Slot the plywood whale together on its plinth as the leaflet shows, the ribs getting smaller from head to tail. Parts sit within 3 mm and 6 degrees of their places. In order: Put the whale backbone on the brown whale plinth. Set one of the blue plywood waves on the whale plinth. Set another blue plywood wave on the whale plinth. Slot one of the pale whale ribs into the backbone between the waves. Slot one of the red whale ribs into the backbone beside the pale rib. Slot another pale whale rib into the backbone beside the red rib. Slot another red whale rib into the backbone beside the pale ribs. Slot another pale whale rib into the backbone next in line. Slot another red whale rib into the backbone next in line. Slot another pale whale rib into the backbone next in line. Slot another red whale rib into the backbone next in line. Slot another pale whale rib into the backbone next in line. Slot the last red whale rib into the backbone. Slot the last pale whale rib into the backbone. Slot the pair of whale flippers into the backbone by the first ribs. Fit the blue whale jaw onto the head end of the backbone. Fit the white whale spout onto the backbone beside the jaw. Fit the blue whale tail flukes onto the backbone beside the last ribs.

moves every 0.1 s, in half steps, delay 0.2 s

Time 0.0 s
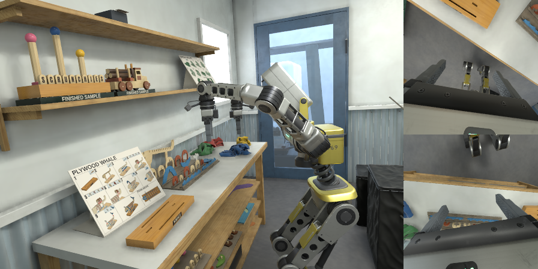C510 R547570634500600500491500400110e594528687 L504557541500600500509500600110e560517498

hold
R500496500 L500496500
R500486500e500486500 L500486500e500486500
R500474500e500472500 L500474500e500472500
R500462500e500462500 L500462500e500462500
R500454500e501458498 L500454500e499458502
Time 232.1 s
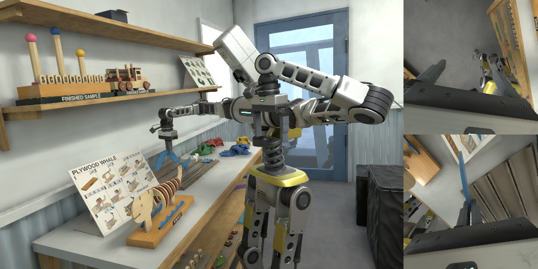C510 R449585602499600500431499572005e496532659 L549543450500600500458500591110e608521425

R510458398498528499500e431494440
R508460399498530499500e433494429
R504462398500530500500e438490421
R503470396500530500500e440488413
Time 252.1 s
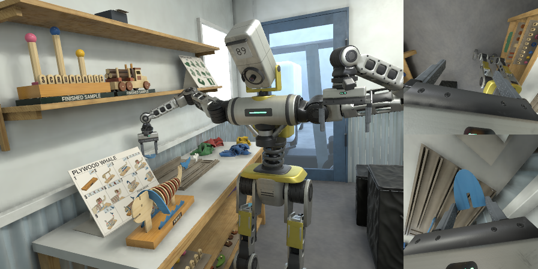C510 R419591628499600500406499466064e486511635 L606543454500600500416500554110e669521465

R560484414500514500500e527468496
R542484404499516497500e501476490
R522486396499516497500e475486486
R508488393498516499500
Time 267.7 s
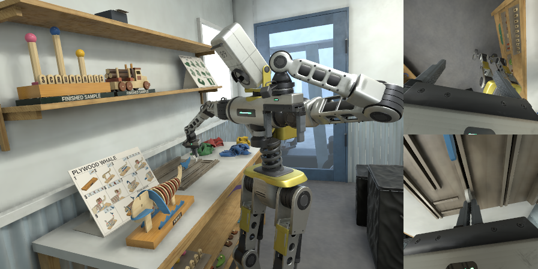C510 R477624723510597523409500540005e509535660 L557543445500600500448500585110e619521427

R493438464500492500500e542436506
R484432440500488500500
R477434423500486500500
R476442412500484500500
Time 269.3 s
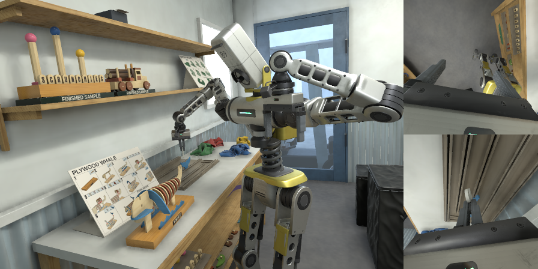C510 R461594653498597526400500493005e521502656 L557543445500600500448500585110e619521427

R478488394498480499500
R478488394500480500500
R478488394500480500500
R480486394500480500500
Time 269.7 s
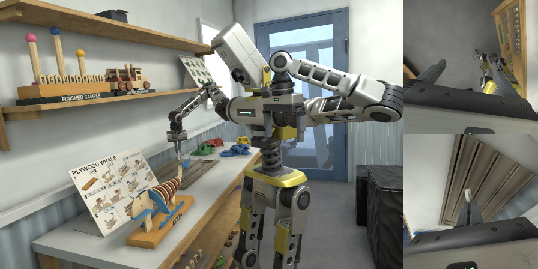C510 R456591629494597525402500478005e512506657 L557543445500600500448500585110e619521427

R480486394500478500500
R480488394500478500500
R481488393500480500500
R481488393500480500500
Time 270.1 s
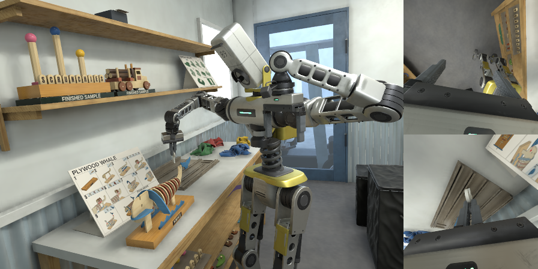C510 R452588606491597524407500463005e496519654 L557543445500600500448500585110e619521427

R482488393500480500500
R482488393500480500500e421572413
R482486393500478500500e428538411
R483486391500478500500e434512407
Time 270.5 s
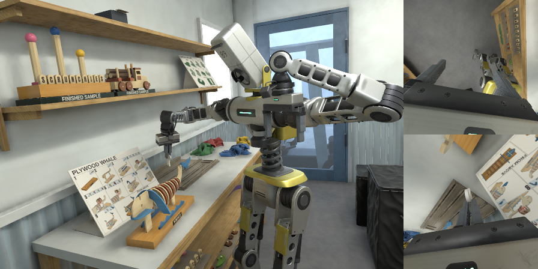C510 R448586583487597522414500449005e477541642 L557543445500600500448500585110e619521427

R485488392500478500500e442494407
R485488392499480502500e450476410
R485488392497480501500e458466410
R485486392498478499500e465458413
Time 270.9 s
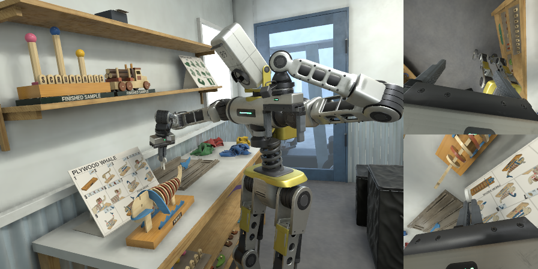C510 R444583560484597521423501436005e462545621 L557543445500600500448500585110e619521427

R485486392498478499500e473450409
R487486393500480500500e481446405
R486486394500480500500e491452406 Le500500500
R486486394497478501500
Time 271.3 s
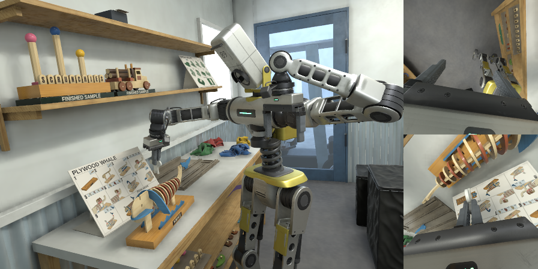C510 R441580536481597518434501425005e454536601 L557543445500600500448500585110e619521427

R487488393497478501500
R488488391500480500500
R488488391500480500500
R489490391497478501500
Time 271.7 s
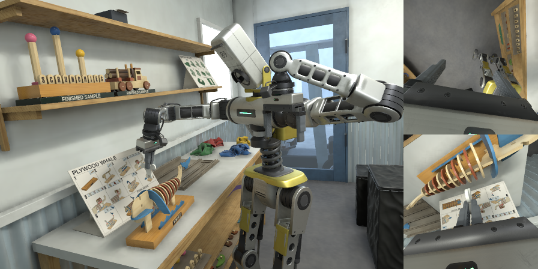C510 R438577513478597514446500416005e453529580 L557543445500600500448500585110e619521427

R489492393497478501500
R490496402500480500500
R492502415500484500500
R494512441497488501500
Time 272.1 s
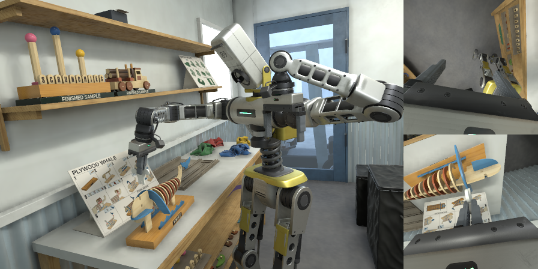C510 R436575490477597511460501408005e460527557 L557543445500600500448500585110e619521427

R496520467
R496516486500498500500
hold
hold
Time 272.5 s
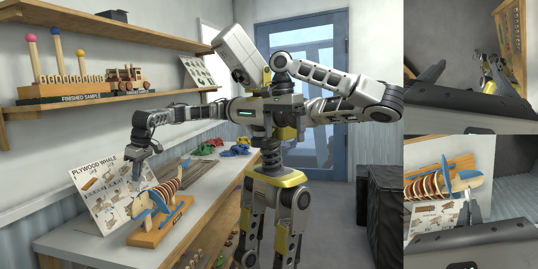C510 R435577479475597509467500406005e468527543 L557543445500600500448500585110e619521427

hold
hold
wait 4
R504510501498498499500
R506518502
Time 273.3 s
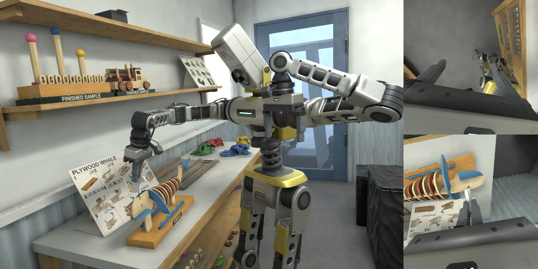C510 R434577478475597509467500406005e469528542 L557543445500600500448500585110e619521427

R504522501
R503522499
R502522501
R502520501
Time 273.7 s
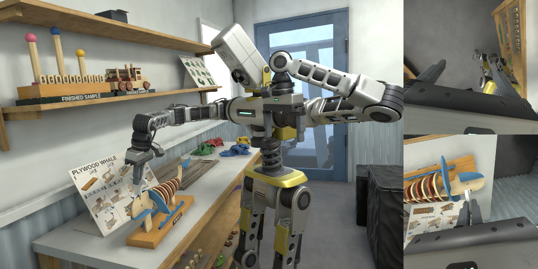C510 R435581479476597508468500405005e468529544 L557543445500600500448500585110e619521427

R500520500
R500522500
R500522500
R500518500
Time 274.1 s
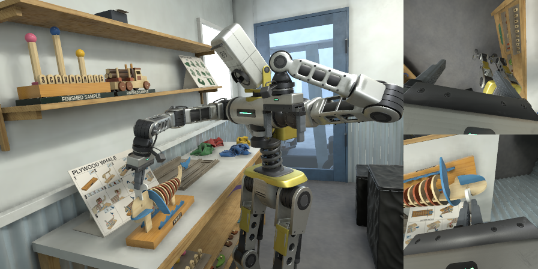C510 R435585478476597508467500405005e468532544 L557543445500600500448500585110e619521427

R500510500
hold
hold
hold
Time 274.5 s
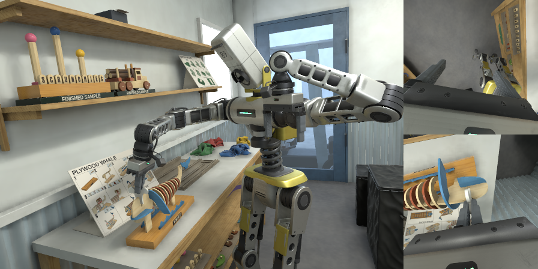C510 R435588478476597508467499405005e468533544 L557543445500600500448500585110e619521427

hold
R500504500500498500518
R500500500
R500486500501500498500
R499468502
R501446509500502500500
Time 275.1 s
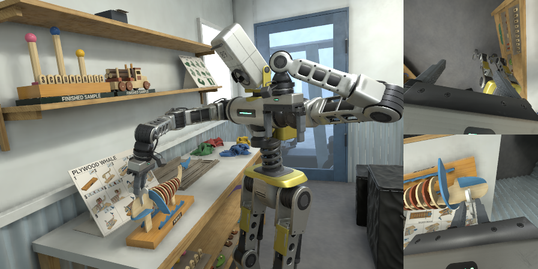C510 R435589478475597508468500405023e468533544 L557543445500600500448500585110e619521427

R502436526500506500500
R508454559499514497500
R510484590499520497503
R512506605499524496500
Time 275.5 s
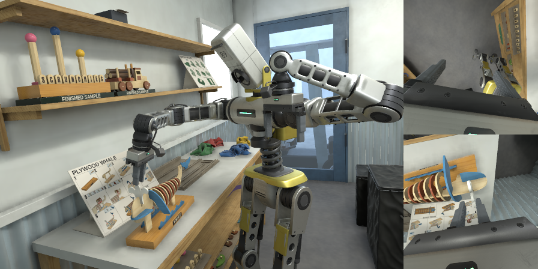C510 R436578481476597508466500406023e466528546 L557543445500600500448500585110e619521427

R513516607497524495500
R516520606497524495500
R516522606499524496500
R516524606499526496500
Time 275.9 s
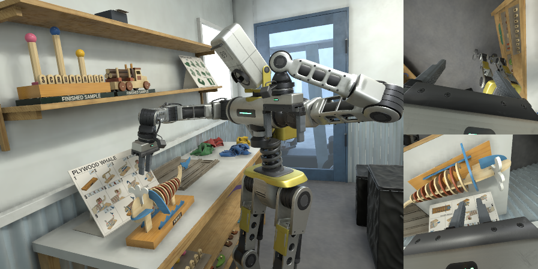C510 R438577502480597510451499413026e456529568 L557543445500600500448500585110e619521427

R513524607499526496500
R513524607499524496500
R514522606497524495500
R514522604497524497500
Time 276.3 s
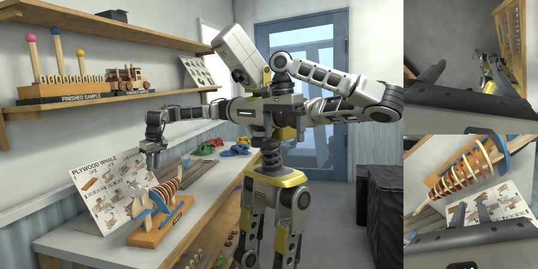C510 R441582525484598512436499423026e453532590 L557543445500600500448500585110e619521427

R514520604499524497500
R514520606499524497500
R514520606497524495500
R512522603497524497500
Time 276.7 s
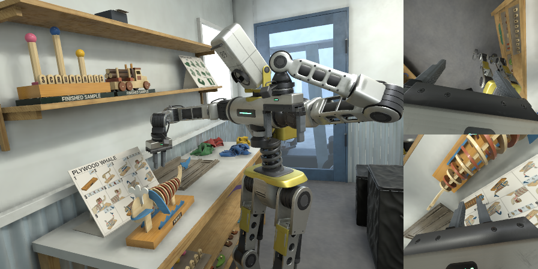C510 R444587548488599512423499436026e457535613 L557543445500600500448500585110e619521427

R512522603497524497500
R512520603499524497500
R514520604499524497500
R514520604497524497500
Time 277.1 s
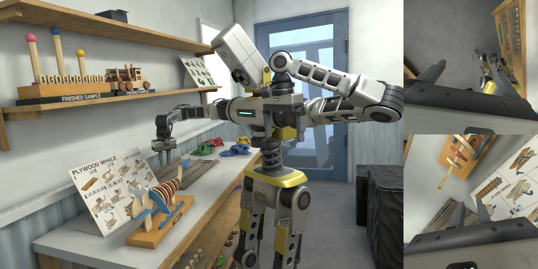C510 R447591570493599512413499451026e469535634 L557543445500600500448500585110e619521427

R512520605496524499500
R512520605496524499500
R512520603498524499500
R512520603498524499500
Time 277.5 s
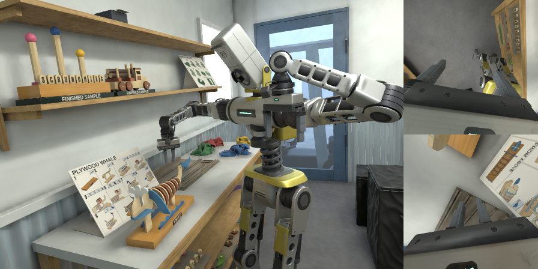C510 R450596593496599510406500467026e486532650 L557543445500600500448500585110e619521427

R512522603496524499500e579486530
R512520603496524499500
R512520603496522499500
R512520603498522499500
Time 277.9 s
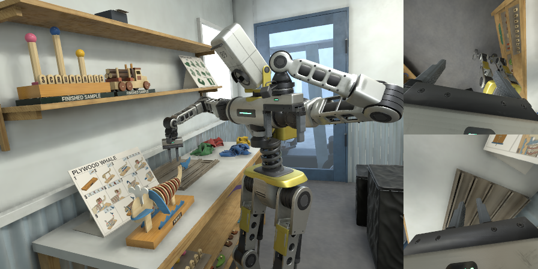C510 R452600616499600508401500485026e504527659 L557543445500600500448500585110e619521427

R512522605497524501500e550494508
R512522603496524501500e542500506
R512522603496524501500e535498503
R512522603498524499500e525502502
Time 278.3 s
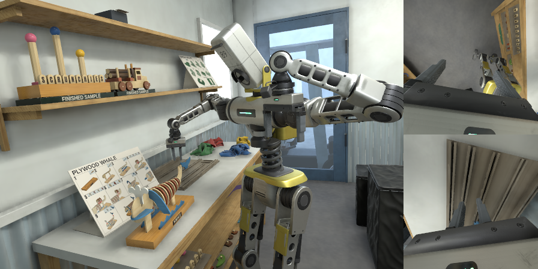C510 R455605638500600506400500503026e517525662 L557543445500600500448500585110e619521427

R511520602497524501500e518506502
R511520602497524501500e510506501
R511522602497524501500e504514501
R510520592497520501500
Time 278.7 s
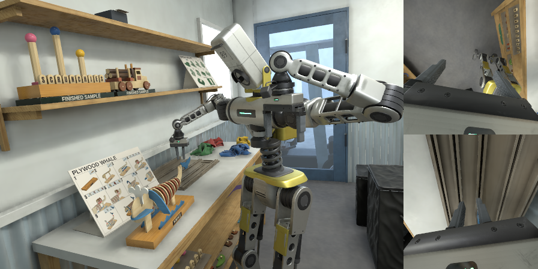C510 R458609661500600502402500521026e523525662 L557543445500600500448500585110e619521427

R508518578498518499500
R506512559498514499500
R503508541499510502500
R503504522
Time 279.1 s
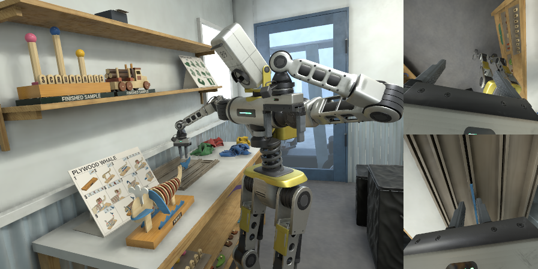C510 R460614681500600500407500536026e522528662 L557543445500600500448500585110e619521427

hold
hold
hold
hold
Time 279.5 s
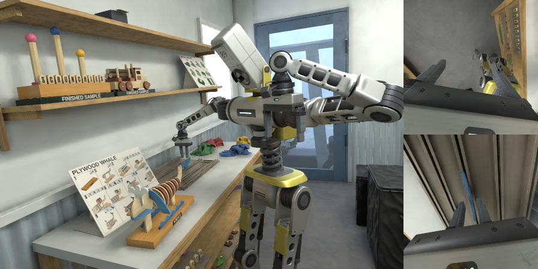C510 R460615687500600499408500540026e521530662 L557543445500600500448500585110e619521427

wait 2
R503514499501500498500
R504528499
R502542501
R502550501
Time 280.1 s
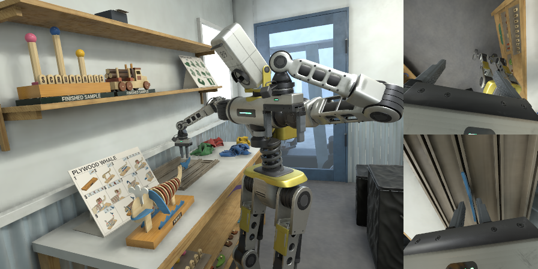C510 R461616686500600500408500540026e521530662 L557543445500600500448500585110e619521427

R500546500e484520497
R500534500e488518498
R500518500e492510499
Re498500499
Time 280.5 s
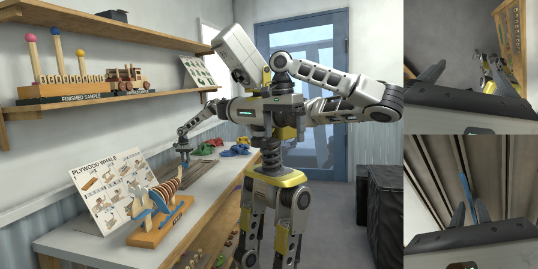C510 R461626686501600500408501540026e518533662 L557543445500600500448500585110e619521427

hold
hold
hold
R500500500500500500473
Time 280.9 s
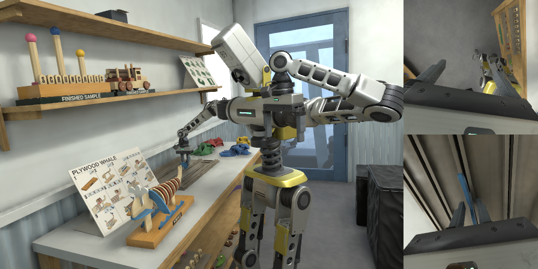C510 R461628686500600500408500540026e517534662 L557543445500600500448500585110e619521427

hold
hold
hold
hold
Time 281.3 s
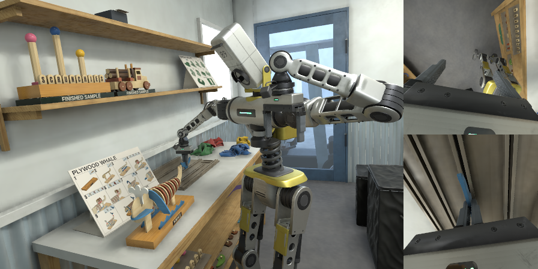C510 R461628686500600500408500540005e517534662 L557543445500600500448500585110e619521427

hold
R498486499
R497470495
R497456478500508500500
R491452457500516500500e520480502
R485454432501524498500
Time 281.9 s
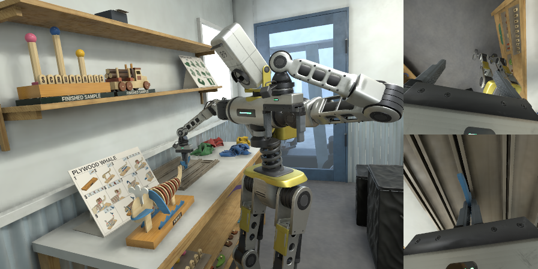C510 R461625686500600500408500540005e518533662 L557543445500600500448500585110e619521427

R478460413500530500500
R479464403500532500500
R482464401498534499500e496486499
R484464402498536499500e496492499
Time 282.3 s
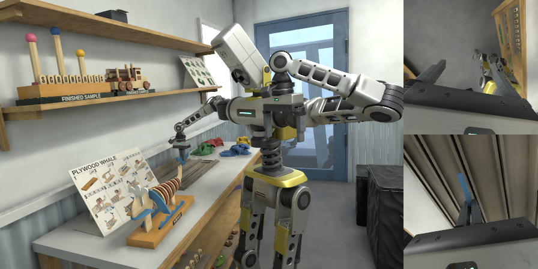C510 R458615672500600500416500555005e521527662 L557543445500600500448500585110e619521427

R486466403500536500500e490496499
R488466401500534500500e482500498
R490464402498534499500e480500498
R495466401498536499500e474500496
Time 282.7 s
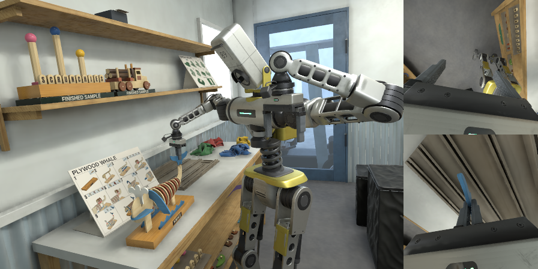C510 R454607651501600500433500574005e520525662 L557543445500600500448500585110e619521427

R499466401500536500500e468506494
R501464401500536500500e466508495
R503464402498536499500e460512493
R505466401498536499500
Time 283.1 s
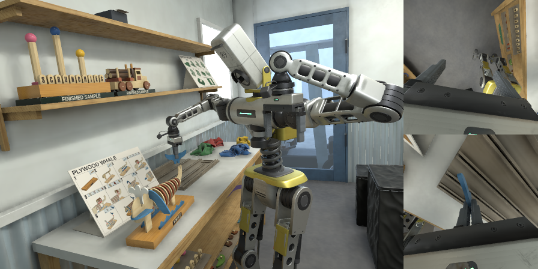C510 R453600630500600500454500589005e515525661 L557543445500600500448500585110e619522427

R509466402500534500500
R511464403500534500500
R514466401498536499500
R515466402499536497500
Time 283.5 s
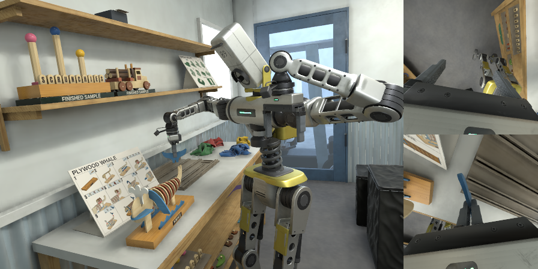C510 R454592608500600500478500598005e504527659 L557543445500600500448500585110e619521427

R519466403501536498500
R521466404500536500500
R523470404500534500500
R525480411500530500500
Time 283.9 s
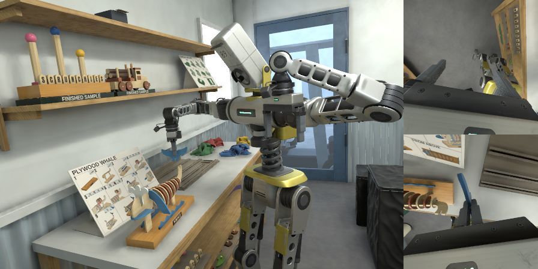C510 R458584587501600500504500600005e489530652 L557543445500600500448500585110e619521427

R523494423498528499500
R517506449498520499500
R510514470498512499500
R504512487
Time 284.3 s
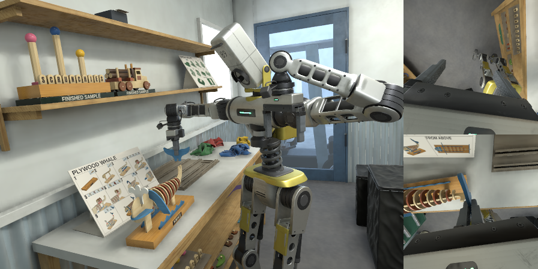C510 R463580568500600500527500596005e473533639 L557543445500600500448500585110e619521427

hold
hold
hold
hold
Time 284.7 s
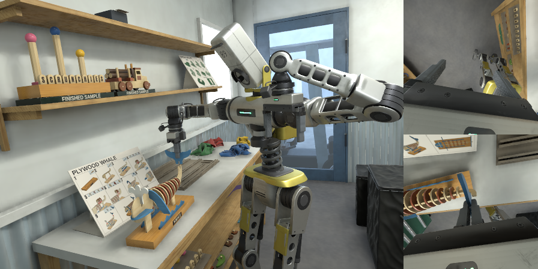C510 R464582564501600499532501595005e470534636 L557543445500600500448500585110e619521427

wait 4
R500510500502502501500
R500520500
R500526500
R500524500
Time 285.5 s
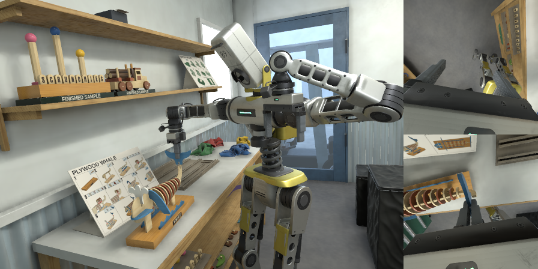C510 R464583564500600500533500594005e470534636 L557543445500600500448500585110e619521427

R500522500
R500524500
R500524500499500502500
R500520500
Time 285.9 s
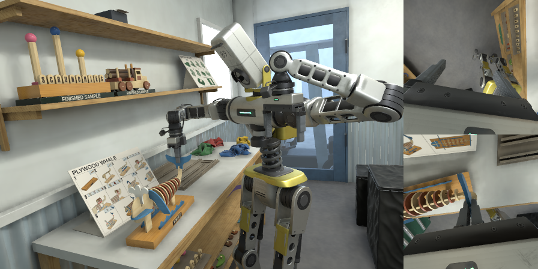C510 R464588564500600500533500594005e470536636 L557543445500600500448500585110e619521427

hold
R501504498
hold
hold
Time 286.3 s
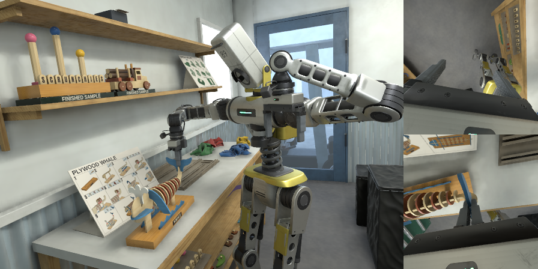C510 R464591564499600500533500594005e471537636 L557543445500600500448500585110e619521427

hold
hold
hold
hold
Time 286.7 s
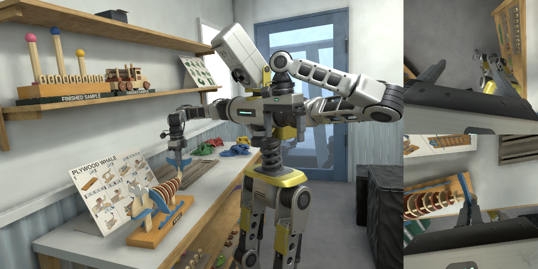C510 R464591564500600500533500594005e470537636 L557543445500600500448500585110e619521427

hold
hold
hold
hold
